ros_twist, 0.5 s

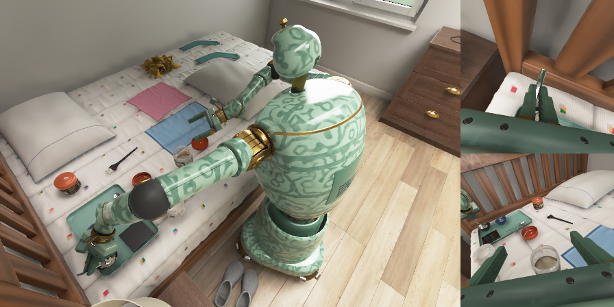R 502 213 211, 35 88 -32, 93 -37 0, 110. L 274 798 104, -21 68 -70, 95 30 1, 7. Base. Camera -158 587 923, 48 -44 -76, -65 -76 2

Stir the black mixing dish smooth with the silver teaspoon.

right_twist: {linear: {x: 0.000, y: 0.000, z: 0.000}, angular: {x: 0.00, y: 0.00, z: 0.00}}
right_gripper: {position: 0.110}
left_twist: {linear: {x: 0.051, y: -0.021, z: -0.010}, angular: {x: -0.09, y: -0.03, z: 0.48}}
left_gripper: {position: 0.000}
cmd_vel: {linear: {x: 0.000, y: 0.000}, angular: {z: 0.000}}
